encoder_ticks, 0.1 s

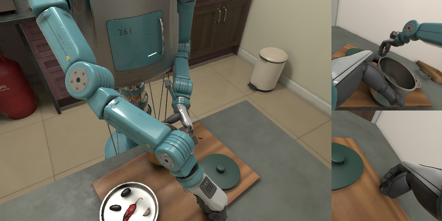R joints 65 -1 -51 34 39 -45 4, 668 -46 34, 0 0 -100, 91 42 0, 14, tips 15 32 124, 24 60 125, 6 62 125. L joints 0 1 -30 102 9 -22 66, 451 -53 76, 29 -89 -34, -95 -30 0, 96, tips 17 20 119, 21 -107 124, 4 -102 126. Torso joints 313. Base. Camera 818 -258 633, -62 34 -70, 47 88 0
2785,2035,1469,2439,2488,1532,2089,14,15,32,124,24,60,125,6,62,125,2046,2060,1712,3213,2148,1800,2796,96,17,20,119,21,-107,124,4,-102,126,313,0,0,2048

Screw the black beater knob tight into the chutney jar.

2786,2034,1469,2436,2489,1534,2087,0,17,54,116,22,48,121,6,51,121,2049,2060,1713,3210,2149,1796,2797,94,13,5,123,20,-88,129,4,-91,126,313,0,0,2048
